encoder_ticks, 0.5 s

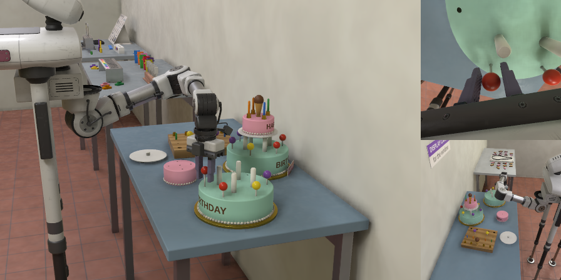R joints -12 107 86 109 72 87 49, 567 -326 116, -2 -1 -100, 56 -83 0, 33. Torso joints 553. Base. Camera 147 -1759 709, 28 91 -30, 96 -29 0
1909,3265,3028,3290,2865,3039,2606,33,553,0,0,2048

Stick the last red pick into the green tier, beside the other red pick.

1909,3267,3025,3289,2863,3041,2606,18,553,0,0,2048
